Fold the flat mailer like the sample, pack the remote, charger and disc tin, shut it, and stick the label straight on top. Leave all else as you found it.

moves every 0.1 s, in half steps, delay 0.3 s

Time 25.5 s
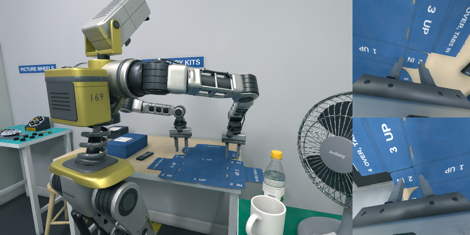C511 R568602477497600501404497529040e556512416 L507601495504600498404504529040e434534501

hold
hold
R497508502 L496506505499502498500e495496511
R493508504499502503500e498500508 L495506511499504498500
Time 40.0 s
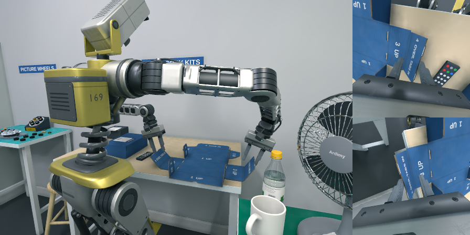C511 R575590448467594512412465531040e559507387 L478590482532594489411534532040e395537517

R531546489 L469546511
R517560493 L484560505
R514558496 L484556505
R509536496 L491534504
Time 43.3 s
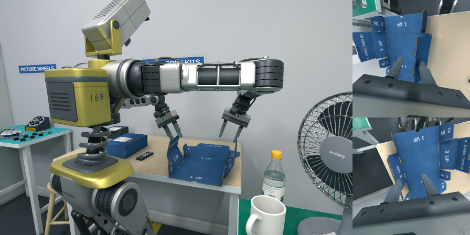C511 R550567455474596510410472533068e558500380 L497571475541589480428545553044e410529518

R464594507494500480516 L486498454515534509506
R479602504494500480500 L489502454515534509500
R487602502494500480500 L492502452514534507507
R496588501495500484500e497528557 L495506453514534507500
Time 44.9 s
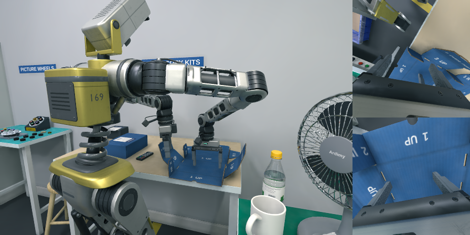C511 R533601458503600499406503534108e559509404 L490583447507600500509499600099e441521502

L503528508511522505500
L501516504
hold
L501500502500500500500
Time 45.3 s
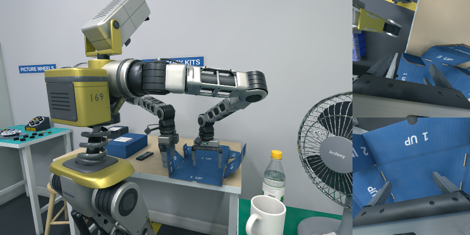C511 R533602458503600499406503534108e559509404 L490592448504600509531491594099e444521498

hold
L500500500
hold
hold
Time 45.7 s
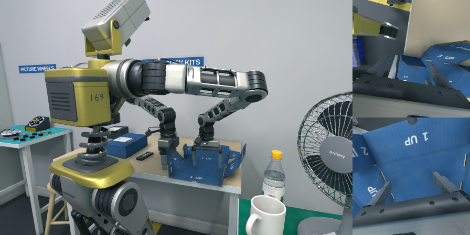C511 R533601458503600499406503534108e559509404 L490593449503599510534490593099e444521498

hold
L499500498
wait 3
R502522499 L508520509
R503540501 L515536519
R502540499 L514530529
R500528500 L510510534
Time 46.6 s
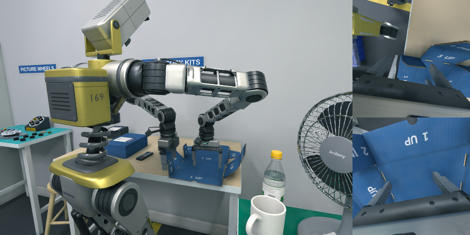C511 R533602458503600499406503534108e559509404 L490593449503599510534490593099e444522498

R500530500 L508492531
L509478525
L514466532
L519462543
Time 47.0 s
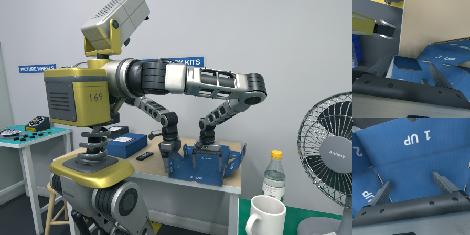C511 R534606458501600500406501534107e559511404 L493598454503599510534490593099e443523498

L523466557
L528474568
L531488573
L532504574506498498500
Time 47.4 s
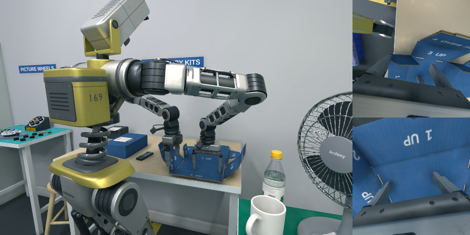C511 R534606458500600500406500534107e559511404 L495590459503600508535492593100e441519502

L530522574
L523528568e493504504
L512502540500498500500e496490508
L501468516493500504507
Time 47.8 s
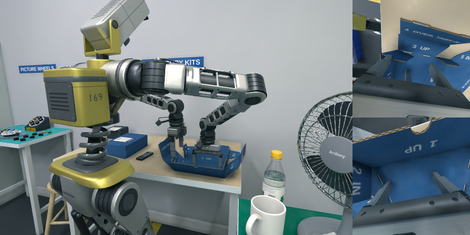C511 R534606458500600500406500534107e559511404 L501586471503600507535492593099e439517505

L506448532489500505500
L517454556484500505504
L526480576484500505500
L530506578483500507500
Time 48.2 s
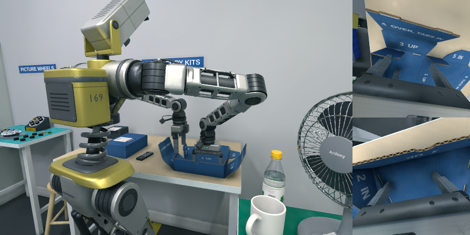C511 R534606458500600500406500534107e559511404 L503583478501600503535496594106e437514507

L525526567484500505500
L517536548488500503500
L510526527494500502500
L505512511
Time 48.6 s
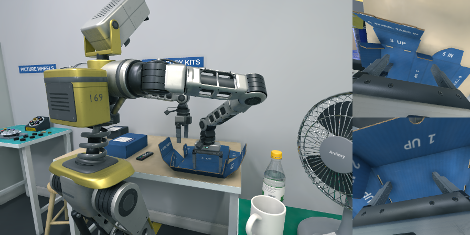C511 R534606458500600500406500534107e559511404 L507580493497600491534509594110e439516505

hold
hold
hold
hold
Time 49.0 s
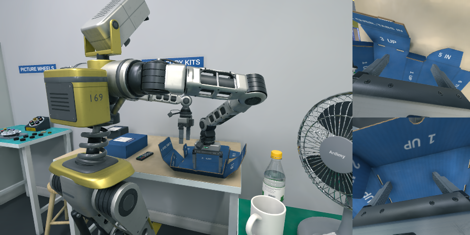C511 R534606458500600500406500534107e559511404 L509584498496599487534514593110e441518503

L505502504
L506502506
hold
hold
L503510501
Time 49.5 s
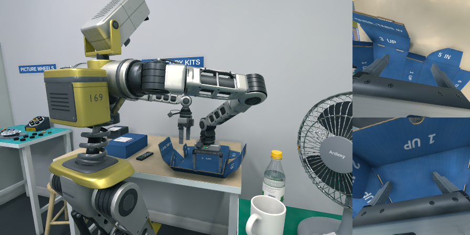C511 R534606458500600500406500534107e559511404 L509584498496599487534513593110e441518503

L503546501
L501578494
L493568483
L489532472e492510506
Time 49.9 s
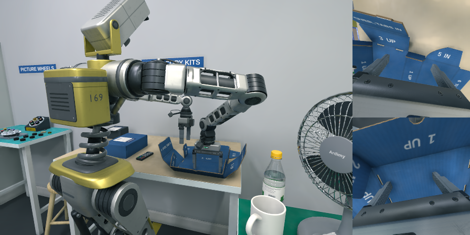C511 R534606458500600500406500534107e559511404 L510586498496599487534513593110e442519502

L488500474498500501500
L489482476495502503500
L489472469492502503500
L488468460491502504500
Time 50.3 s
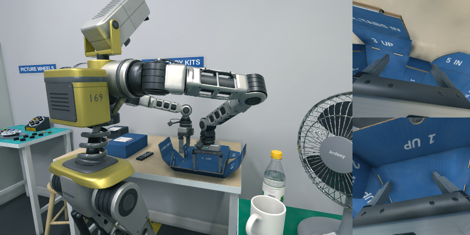C511 R534606458500600500406500534107e559511404 L508596495496599488534512593110e440523501

L487468451486502504500
L485472445484502505500
L484480443486500507500
L483490442486500507500
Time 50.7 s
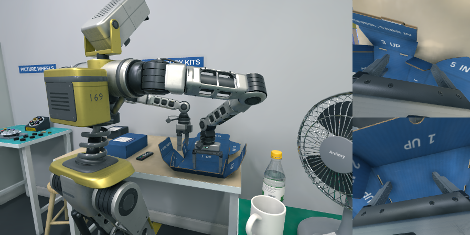C511 R534606458500600500406500534107e559511404 L506589491495599487534514593110e438520505

L482500440
L482508440
L478512438e494508502
L476512439498502501500e498502501
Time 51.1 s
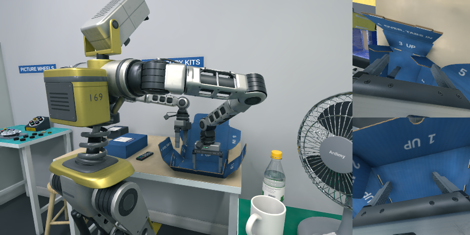C511 R534606458500600500406500534107e559511404 L503585480493598480533521592110e437520506

L482518459509502496500
L495522484516500495500
L507518510504500499500
L514512524491500504469
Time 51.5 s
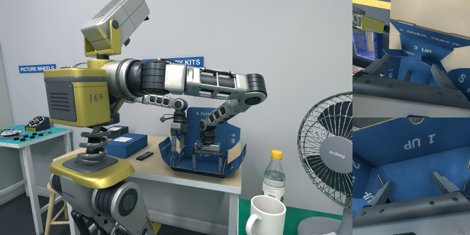C511 R534606458500600500406500534107e559511404 L498586468493598481534520592110e437521506

L516516535492500503500
L514526536501500502463
L512530526514500496500
L508530523523500492488
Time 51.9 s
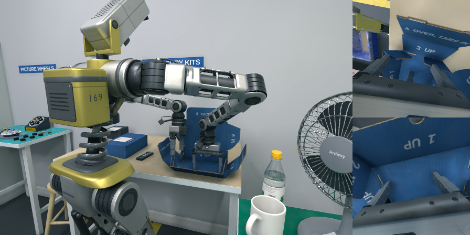C511 R534606458500600500406500534107e559511404 L500587469495599484534516592088e437521505

L507534524528498491500
L505532518526500492476
L502534513517500496500
hold
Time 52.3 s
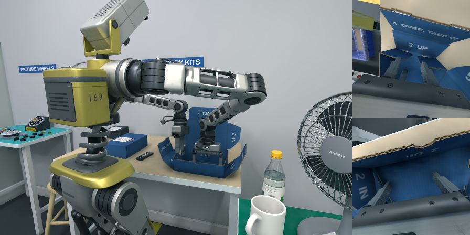C511 R534606458500600500406500534107e559511404 L502588474499600495535505594052e438519505

L500522507
hold
hold
hold
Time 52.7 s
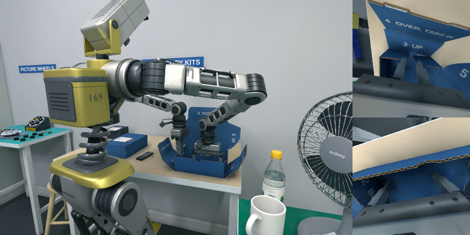C511 R534606458500600500406500534107e559511404 L503590475503600505535495593028e439519504

R502498499 L499522506493498504500
R503468498 L499524506487498506500
R510428501501500497500e506466470 L498526508486498507500
R516402499507502503486e507452445 L497528509486500507500
R525396498512502511500 L498528511
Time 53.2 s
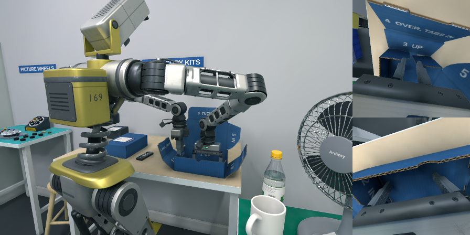C511 R533605458501600499406501534108e559510403 L503590475501600502535498594027e439520504

R531400496515502516479
R542406494517504518500
R552412492517504518487
R567424489517504518500
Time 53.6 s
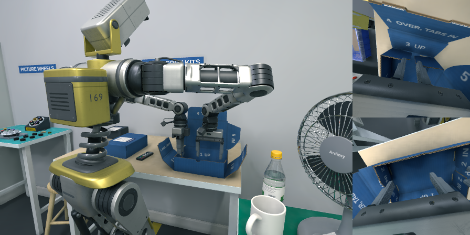C511 R537584457497600506406495535081e559502388 L503591474499600493535507593027e438521504

R579436489517502518488 L499528513501498502500
R589454487517502518500
R597470484517504518494
R603488485517504518500
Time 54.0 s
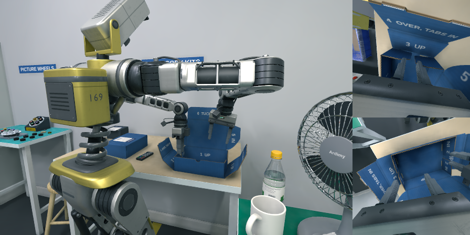C511 R549566455484597519409479535056e556500373 L503591474499600493535507593027e438521504

R603502485515502516500
R599518487515502516500
R594536491515504516500
R575562498515504516500e518512553
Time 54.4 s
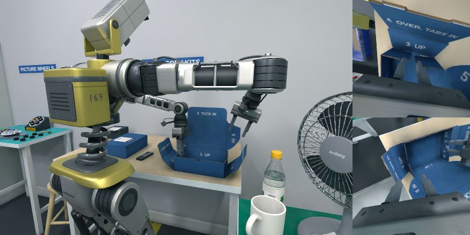C511 R569560451472591531414462534050e555501370 L503591474499600493535507593027e438521504

R552584506515504516500e515520562
R522598512513502513500e511534557
R498602516511502509500
R485588517506502506500
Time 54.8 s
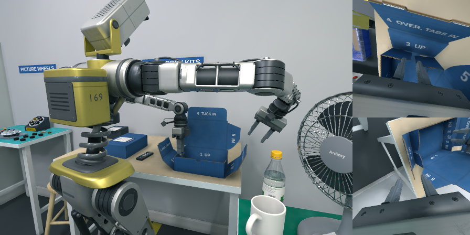C511 R586569449462582542420448530050e558504380 L503591474499600493535507593027e438521504

R482568517e495536515
R488538510e497524502
R497516502
hold
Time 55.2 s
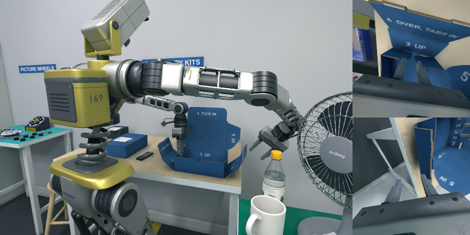C511 R585588452457577548424441527050e558512388 L503591474499600493535507593027e438521504

hold
hold
hold
R502504503
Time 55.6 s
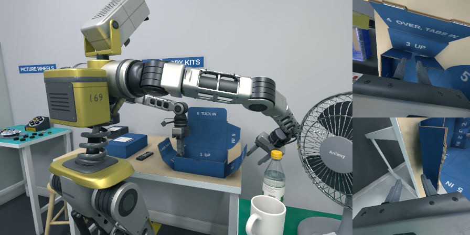C511 R584591453458577548424441527050e558514388 L503591474499600493535507593027e438521504

R503506505
hold
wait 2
R483510507501500502510
R466514513500500500500
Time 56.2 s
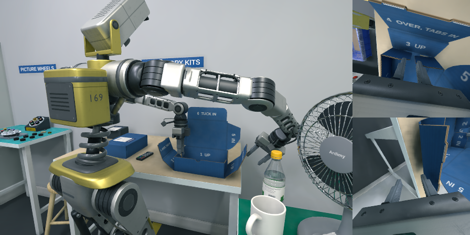C511 R584591453458577548424441527050e558514388 L503591474499600493535507593027e438521504

R459502515494500492500
R464484514492500481500
R465474516491500475500
R461476516492500477500
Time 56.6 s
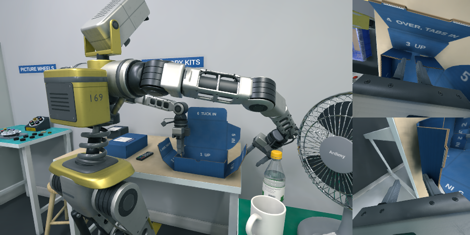C511 R579593454458577548423442528060e558512385 L503591474499600493535507593027e438521504

R446484524496500486500
R431496526
R433512525
R443524523
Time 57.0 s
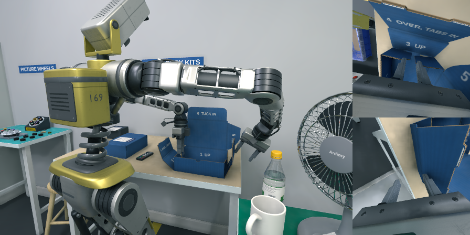C511 R571587458472586543415457531060e557507377 L503591474499600493535507593027e438521504

R447530521
R453536519500498500488
R473538510502502489500e503500512
R492538503503506476500
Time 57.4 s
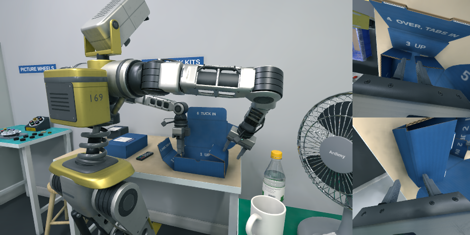C511 R559589462473586543415458531060e557507378 L503591474499600493535507593027e438521504

R500528500504506469500
R503522501501504466496
R507518500500502464500
R507518500500502464495
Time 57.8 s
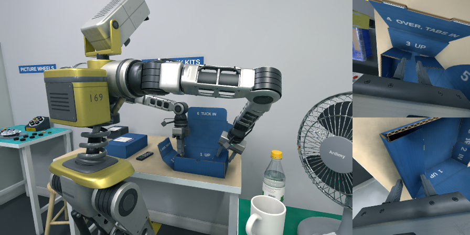C511 R553596464484587546411467532047e557507379 L503591474499600493535507593027e438521504

R509516499502502463500
R509514499504502462497
R513510498502500460500
R516506499501500461500
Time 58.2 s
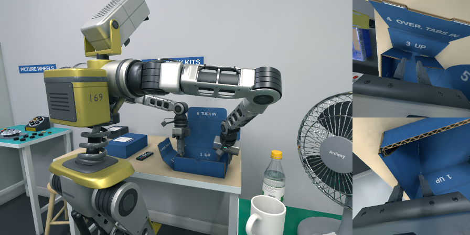C511 R554598464508588548406490533039e557509379 L503591474499600493535507593027e438521504

R518504498498500472500
R518504498497502485490
R518504498498502494490
R519508497497502495490
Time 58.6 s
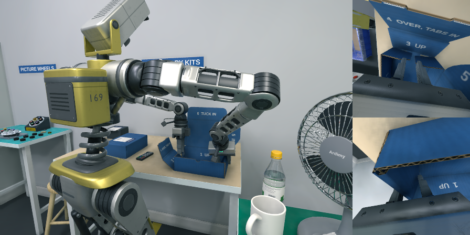C511 R555599463530581550407515533036e557512381 L503591474499600492535507593027e438521504

R519506497498502497490
R513508498498504497490
R512508500499504498500
hold
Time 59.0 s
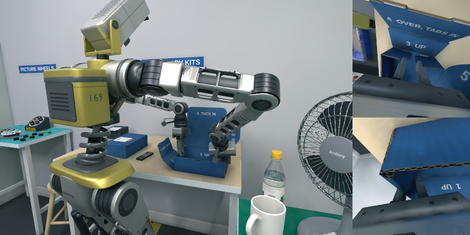C511 R557599463530581551406515532020e557512379 L503591474499600493535507593027e438521504

hold
R512512500498502497496
R516516499500502500510
R519520497499502498508
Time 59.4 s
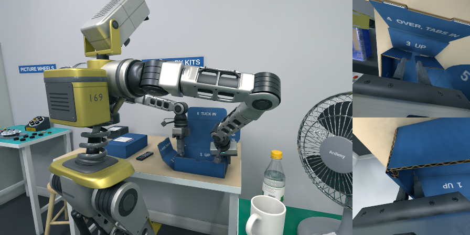C511 R558599462529581551406513533013e557511379 L503591474499600493535507593027e438521504

R522524497
R518526498
R518536498497504495500
R518540495
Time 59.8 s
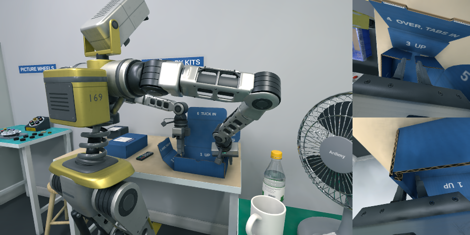C511 R558600462526581552406509532021e557511379 L503591474499600493535507593027e438521504

R516542495496504498500
R508528497499504510500
R500510500503504519500
R501504504506502513500
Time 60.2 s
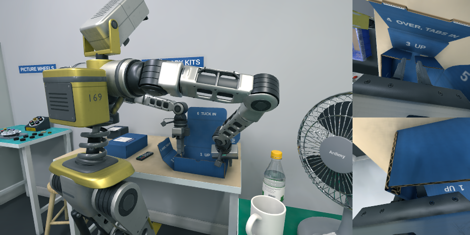C511 R558602463527581553406510532021e557513380 L503591474499600493535507593027e438521504

R505504504
hold
hold
R506500501
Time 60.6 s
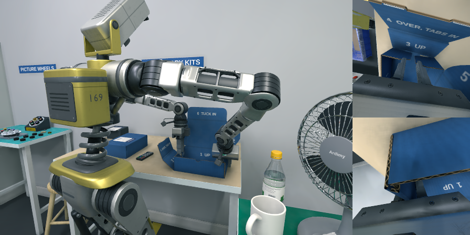C511 R557602463519583553406500533021e557512379 L503591474499600493535507593027e438521504

R507492500
R509490499497500488500
R509490499492500477500
R506496501493500483500
